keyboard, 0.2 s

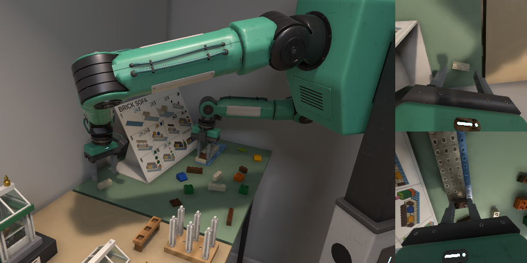R 66 564 1122, 0 100 0, 92 0 -40, 31. L -283 554 907, 1 100 1, -65 1 -76, 66. Base. Camera 608, 3 38 92, 100 -7 0

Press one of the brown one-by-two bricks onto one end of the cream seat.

R> a1 r5 w1 z15
